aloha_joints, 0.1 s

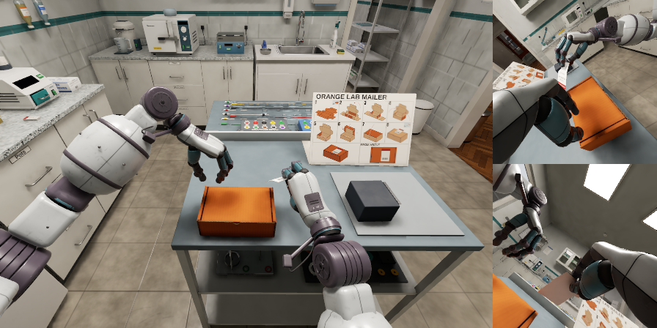R joints 17 3 -5 130 13 -24 -16, 674 -121 1031, 89 10 -44, 41 19 89, 0, tips 22 54 152, 30 70 154, 6 69 154. L joints 75 33 -39 92 86 -91 -47, 722 109 1000, 0 0 -100, 2 100 0, 30, tips 21 -33 153, 29 -83 154, 6 -83 154. Torso joints 481. Base. Head 0 38. Camera 202 0 1457, 79 0 -62, 0 -100 0
[1.310, 0.572, -0.688, 1.609, 1.498, -1.580, -0.820, 0.25, 0.021, -0.033, 0.153, 0.029, -0.083, 0.154, 0.006, -0.083, 0.154, 0.303, 0.044, -0.091, 2.272, 0.228, -0.420, -0.285, 0.00, 0.022, 0.054, 0.152, 0.030, 0.070, 0.154, 0.006, 0.069, 0.154, 0.481, 0.000, 0.000, 0.000, 0.001, 0.664]

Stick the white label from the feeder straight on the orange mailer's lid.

[1.310, 0.572, -0.687, 1.610, 1.498, -1.580, -0.821, 0.25, 0.022, -0.032, 0.153, 0.029, -0.083, 0.154, 0.006, -0.084, 0.154, 0.263, -0.160, -0.161, 2.266, -0.098, -0.382, -0.239, 0.00, 0.020, 0.060, 0.149, 0.030, 0.064, 0.152, 0.006, 0.065, 0.153, 0.481, 0.000, 0.000, 0.000, 0.001, 0.664]
